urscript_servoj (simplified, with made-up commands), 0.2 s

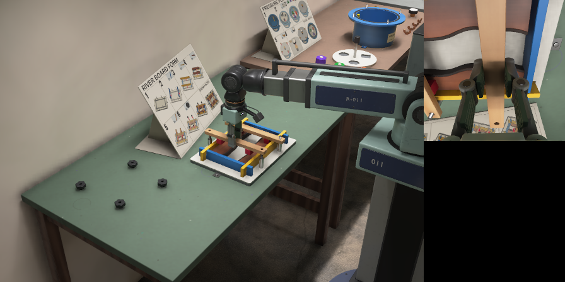R joints 78 86 47 47 0 -87 12, 168 -538 81, 0 1 -100, 100 1 0, 23. Torso joints 655. Base. Camera 1364 266 994, -67 -51 -54, -59 80 -1
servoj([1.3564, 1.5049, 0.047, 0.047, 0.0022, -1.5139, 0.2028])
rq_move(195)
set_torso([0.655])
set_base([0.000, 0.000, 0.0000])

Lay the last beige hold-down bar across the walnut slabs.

servoj([1.3567, 1.4821, 0.047, 0.047, 0.0031, -1.4868, 0.2022])
rq_move(255)
